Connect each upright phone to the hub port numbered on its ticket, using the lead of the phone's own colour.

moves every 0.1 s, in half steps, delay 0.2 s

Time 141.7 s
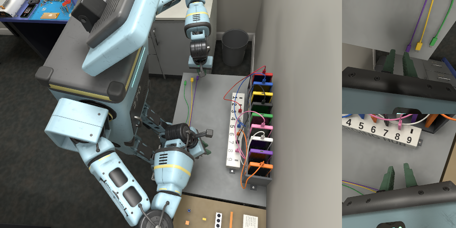C561 R498737324542591503533488406023e457675247 L500747433504598519402500520019e498665493

R460514473493466514500e471474477 L493508506527500494500
R460512473490466512500 L493508506525500495500
R462512473490468512500 L493508507525500495500
R462512473491468514500 L491506508525500495500
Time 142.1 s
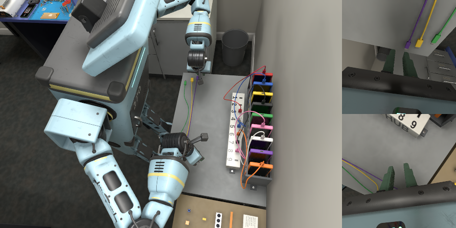C561 R491740319533594507554487417023e451671243 L499749435507593536402500520019e503668485

R461512471491466514500 L491506506525500495500
R462510471493466514500 L493506506525500495500
R460512471491468514500 L493506506525500495500
R460512471490468512500 L493506506525500495500e519512443
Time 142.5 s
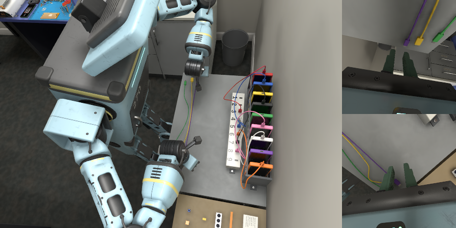C561 R482742313522597507575488434023e445667239 L498750436511584553402500520019e508673475

R461512471491466514500 L493506506525500495500e523502434
R463510471493466514500 L493504506525500495500e521500432
R462514471491466514500 L491506506526500497500e517506433
R462518473490468512500 L493504504525500495500e515504432
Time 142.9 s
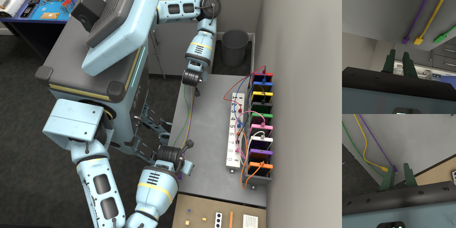C561 R473745306508600505591494459023e439664236 L496752438515570570402500520019e514676460

R474542481493478507500 L493504504525500495500e511506433
R485560489497488505500 L495504503524500495500e506506438
R493544495 L496504503516498497500
R500514498
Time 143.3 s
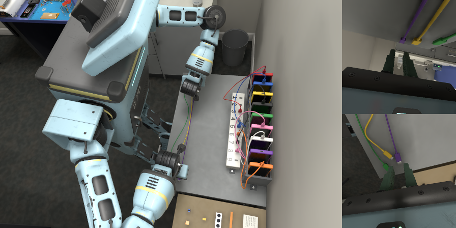C561 R466750301501600500597499477023e438665236 L494752439517556581402500520019e516676449

R500500500500500500500
R500500500
R502502500 L500502500
R506512499500498500500 L504512501
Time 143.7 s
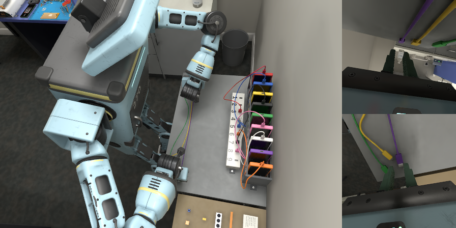C561 R465755300500600500598500479023e438667236 L494753439517550585402500520019e516677444

R508522498 L507522503500502500500
R506524499500498500500 L505524503
R502518502 L500520502
R500516500 L500516500
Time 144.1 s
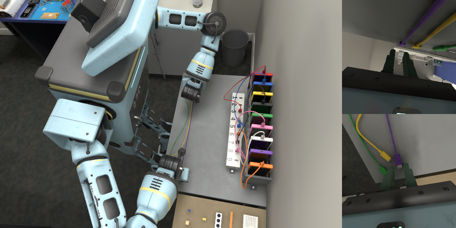C561 R466758300500600500598500480023e440668237 L495756439517550585402500520019e515679444

R500514500 L500514500
R500510500 L500510500
hold
hold
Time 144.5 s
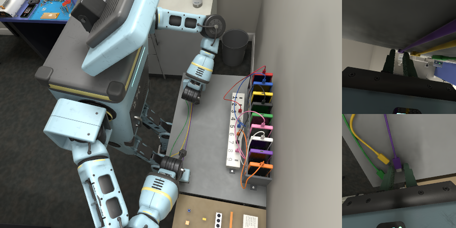C561 R467762300500600500598500481023e440670238 L495759440518550585402500520019e515681443

R500504500500500500477 L500502500498500500481
hold
hold
L502502500500500500500
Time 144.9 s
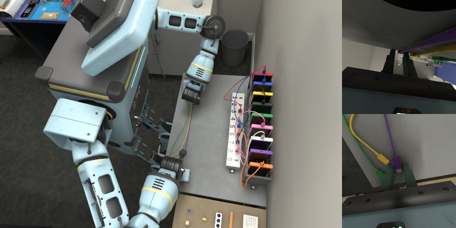C561 R466762300499600500598501481022e441670238 L495759440517550585402499520015e515681443

hold
hold
R503478504504500499500 L500460492490500502500
R504454509508500498500e488474490 L499418484480500504500e519428533
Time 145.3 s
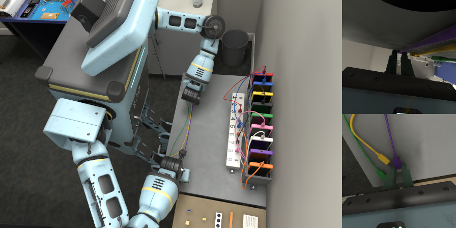C561 R466762300499600500598501481014e441670238 L495759440517550585402499520011e515681443

R502440512507500496500e484466489 L499400474476500505500e519410533
R498442511508500498500 L499406464476500505500e517402513
R502440512510500498500 L509420441475500505500e512410498
R507444515512500500500 L516438419473498508500e507434493
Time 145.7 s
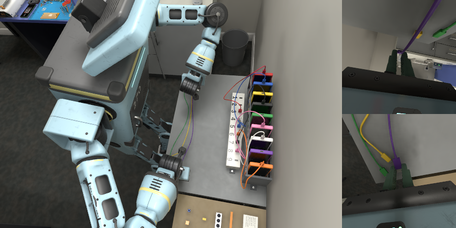C561 R467752302501600505598500481014e437664235 L495743435516562577402499521011e519663449

R516450519516500497500 L522454406471498508500e504458487
R521460524518500496500 L523466401471500506500e504472481
R526472525520500496500 L524470397470500504500e503478475
R528488525520500496500 L526470397473500506500
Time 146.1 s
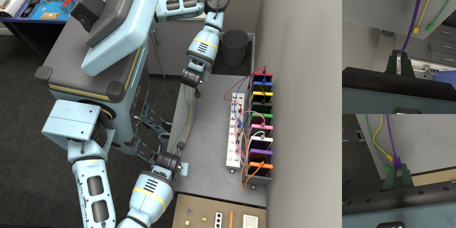C561 R469741305502599513598500481014e434660234 L498731420513575564402499520011e519654447

R530498527522500496500 L526470397473500506500
R530502527522500496500 L526470397471500506500
R532504526522500496500 L526468397471500506500
R530504527520500496500 L526468397471500506500
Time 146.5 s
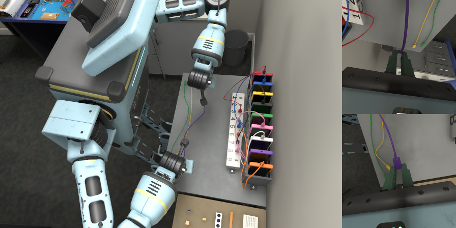C561 R475738311505596527598500481014e433659234 L503724398509588547402500520011e520650441

R530504527520500496500 L524470395471500506500e499492465
R532504526520500496500 L524470397470500504500e497492464
R532504526522502496500 L526468395470500504500e496496462
R532504526522502496500 L524468397473500506500e496506462
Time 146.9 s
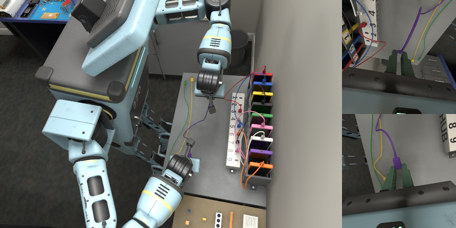C561 R481739316508591542598500481014e436661235 L509718375505596527402499520011e520648434

R530506527520500496500 L524468397473500506500e496518460
R532502526520500496500 L526466397470500504500e494514458
R530502527522500496500 L530468396469500506500e494510458
R529502525522500496500 L537468399469500506500e492508461
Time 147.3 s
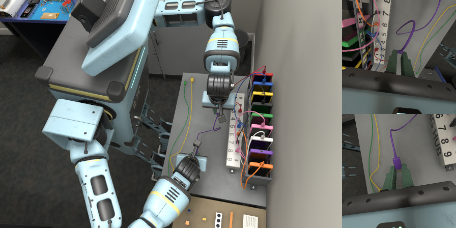C561 R488740322511583555598500480014e439664236 L514710352501600507402500520011e519649425

R529502525520500496500 L549470409467500507500
R532500526519500494500 L563470420464500505500
R530504527520500496500 L582480441462500506500
R529502525522500496500 L594486459462500506500
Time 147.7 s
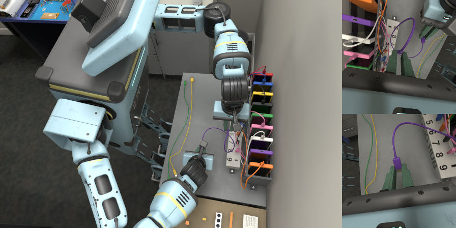C561 R496740328514572568598500480014e443669239 L524702328495598480402499520011e517652415

R531502524522502496500 L596500472467500507500
R531502524522502496500 L587518478473500506500
R529502525520500496500 L557542480484498501500
R527500523520500496500 L529560482494498499500e489526476
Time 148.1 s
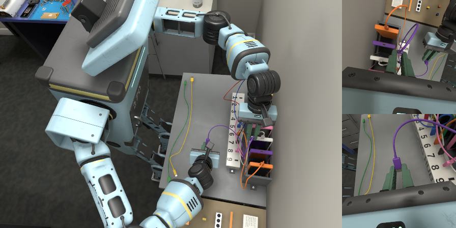C561 R503741334516560578598500480014e444677242 L544700319490589456402500520011e516659412

R517500513 L512558487e490522480
R505500505504500499500 L507546493e491520486
L502532498e494514493
L500522500
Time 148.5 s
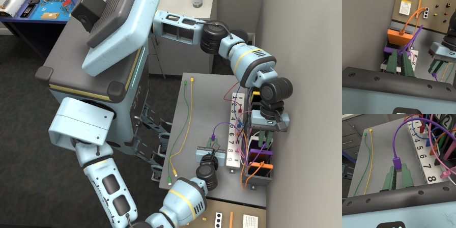C561 R507741338517551584598500480014e445683244 L550710316490587451402500520011e514663408

L498516500
L498516500
hold
hold
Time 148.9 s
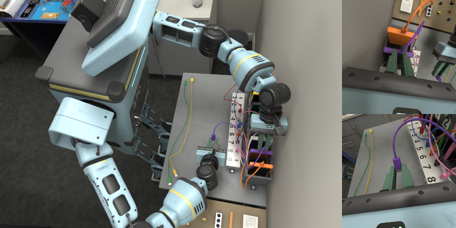C561 R507741338517551584598500480014e445683244 L550716316491587451402500520011e513666407

hold
L500510502
L500516502
L500522502
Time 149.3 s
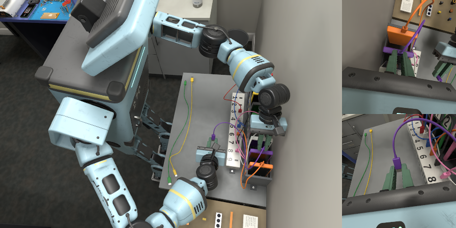C561 R507741338517551584598500480014e445683244 L550716316491587451402501520011e513666407

L500520502
hold
hold
hold
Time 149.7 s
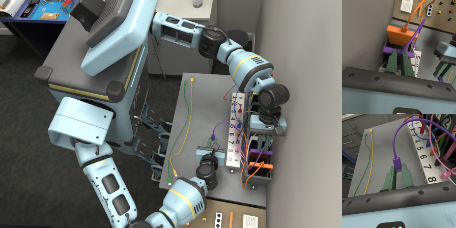C561 R507741338517551584598500480014e445683244 L550717316491586450402501520011e513667408

hold
L500512502
L500504500504500499511
L500502500
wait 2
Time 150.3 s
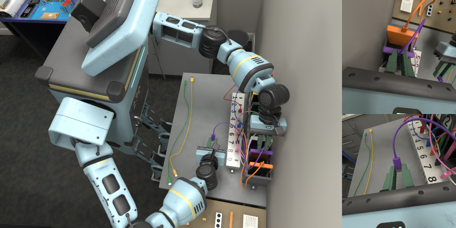C561 R507741338517551584598501480014e445683244 L550717316491587451402501520018e513667408

L498494502
L502466508
L503434516498500500500
L502418522
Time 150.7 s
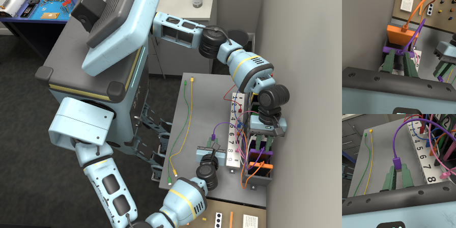C561 R507741338517551584598500480014e445683244 L549717316491587451402501520022e513667408

L494422522496496503500e515462536
L471446518495486505500
L446474517493476507500
L428494517492470510500
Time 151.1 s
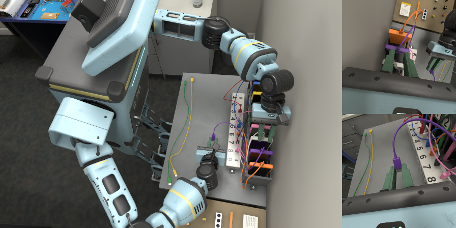C561 R507741338517551584598500480014e445683244 L550701320491586450402501518022e516660414

R500500500 L424500515492466510500
L424506515492466510500e505506556
L430510516490466512500e504506548
L442514518490466512500
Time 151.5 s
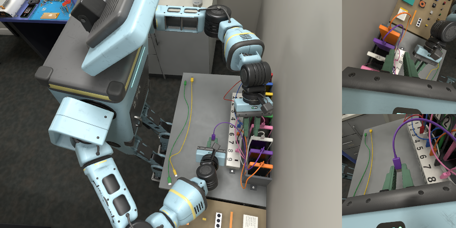C561 R507741338517551584598500480014e445683244 L536698323498583444400495497022e519661429

L453518520490466512500
L463522520490466510500
L469526520492464512500
L474526522492464512500
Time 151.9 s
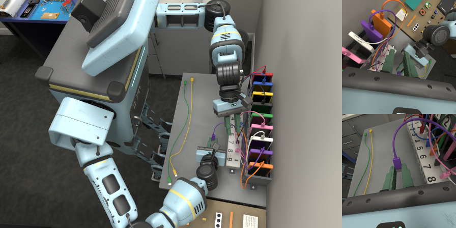C561 R507741338517551584598500480014e445683244 L523700327506578438405486473022e519663438

L474528522492466510500
L474528522492466510500
L474528522492464510500
L476528523490464510500
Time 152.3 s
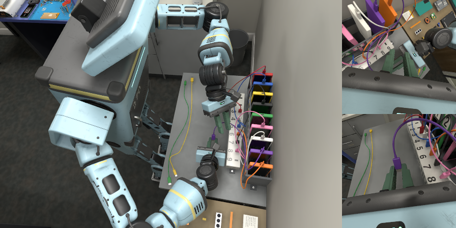C561 R507741338517551584598500480014e445683244 L516707333518575436418476448022e517672444

L474528524490466510500
L474528524492466512500
L474528524492466512500
L474528524492464510500e482544502
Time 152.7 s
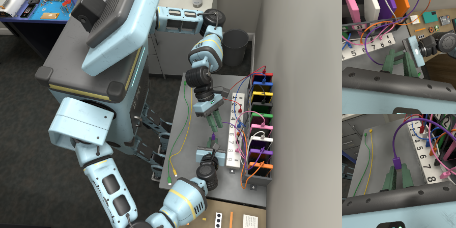C561 R507741338517551584598500480014e445683244 L510712338529572437436466431022e514683446

L472528524492464510500
L472528524492466510500
L474530524492466510500
L479538517491468508500
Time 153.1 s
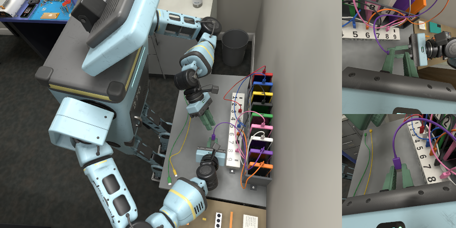C561 R507741338517551584598500480014e445683244 L505718342538572441457458420022e511690446

L483548506493472507500
L494556491495482505500e477534488
L508556478
L520542478
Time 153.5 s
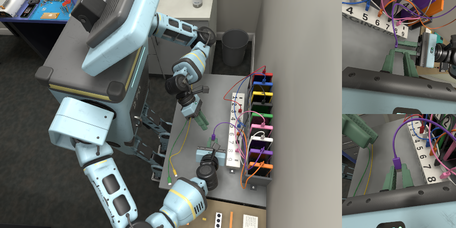C561 R507741338517551584598500480014e445683244 L500726346547571447479451415022e504702444

L525522483
L528510486
L530508488
L521506494
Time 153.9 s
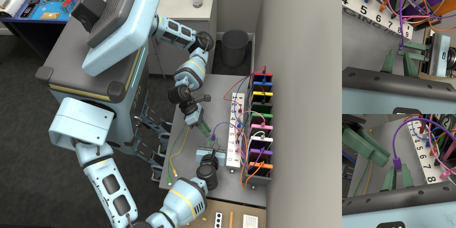C561 R507741338517551584598500480014e445683244 L503735341548571448482450415022e502704443

hold
hold
L500500500500500500478
hold
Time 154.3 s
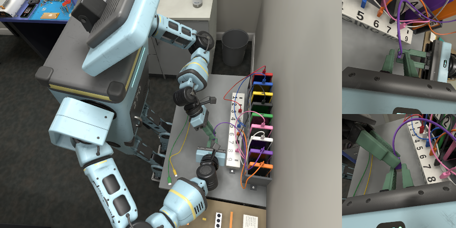C561 R507741338517551584598500480014e445683244 L508736340548571448482450415022e502704442

hold
hold
hold
hold
